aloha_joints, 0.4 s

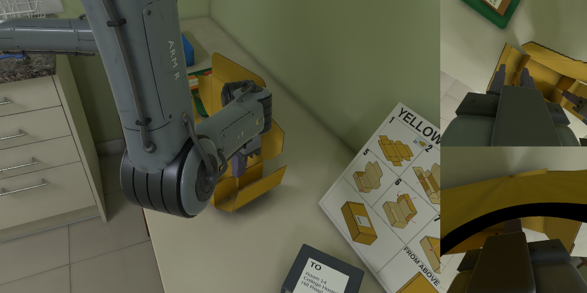R joints -6 12 -28 91 -38 -77 68, 311 -107 876, 1 0 -100, -2 -100 0, 0. L joints -27 9 -21 117 21 -66 16, 329 171 969, 37 -3 -93, 23 -97 13, 35. Torso joints 671. Base. Camera -103 -579 1461, 47 62 -63, 79 -61 -1
[-0.474, 0.159, -0.361, 2.050, 0.359, -1.160, 0.285, 0.37, -0.101, 0.209, -0.486, 1.592, -0.662, -1.349, 1.183, 0.00, 0.671, 0.000, 0.000, 0.000]

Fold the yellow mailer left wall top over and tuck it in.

[-0.627, -0.009, 0.107, 2.022, -0.174, -0.849, 0.520, 0.67, -0.093, 0.220, -0.505, 1.568, -0.645, -1.329, 1.185, 0.00, 0.670, 0.000, 0.000, 0.000]
